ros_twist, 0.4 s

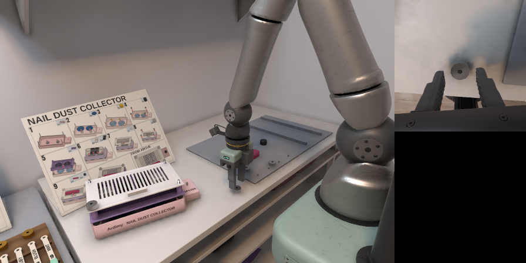R 335 71 38, 0 0 -100, 17 -99 0, 40. Base. Camera -107 587 492, 71 -59 -39, -66 -75 -5

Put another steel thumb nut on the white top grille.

twist: {linear: {x: -0.001, y: 0.000, z: -0.050}, angular: {x: 0.00, y: 0.00, z: 0.00}}
gripper: {position: 0.040}
cmd_vel: {linear: {x: 0.000, y: 0.000}, angular: {z: 0.000}}
